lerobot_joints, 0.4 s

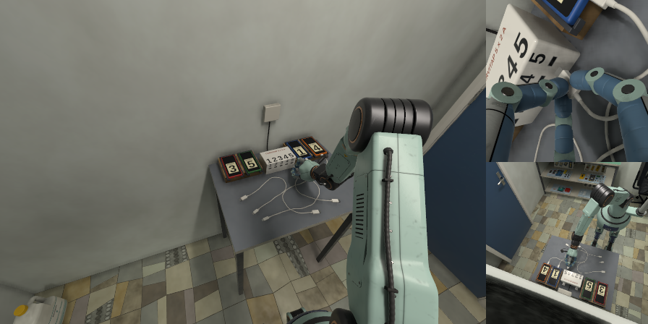R joints 33 44 109 133 39 20, 566 -266 53, 79 -2 -61, -61 -4 -79, 7, tips 0 -7 143, 14 4 145, -14 3 145. Torso joints 279. Base. Camera 50 184 713, 68 -23 -70, -32 -95 0
{"j1.pos": 33.1, "j2.pos": 43.9, "j3.pos": 108.8, "j4.pos": 132.9, "j5.pos": 38.9, "j6.pos": 19.7, "grip.pos": 5, "thumb_x.pos": 0.0, "thumb_y.pos": -7.1, "thumb_z.pos": 142.7, "index_x.pos": 13.7, "index_y.pos": 4.0, "index_z.pos": 145.2, "middle_x.pos": -13.5, "middle_y.pos": 3.1, "middle_z.pos": 145.4, "t1.pos": 279.5, "forward.pos": 0.0, "left.pos": 0.0, "turn_left.pos": 0.0}

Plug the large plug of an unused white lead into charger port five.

{"j1.pos": 32.4, "j2.pos": 44.8, "j3.pos": 106.9, "j4.pos": 133.4, "j5.pos": 38.4, "j6.pos": 20.1, "grip.pos": 0, "thumb_x.pos": 0.0, "thumb_y.pos": -7.1, "thumb_z.pos": 143.5, "index_x.pos": 3.4, "index_y.pos": 2.7, "index_z.pos": 141.1, "middle_x.pos": -2.7, "middle_y.pos": 1.4, "middle_z.pos": 140.7, "t1.pos": 279.5, "forward.pos": -0.1, "left.pos": 0.0, "turn_left.pos": 0.0}
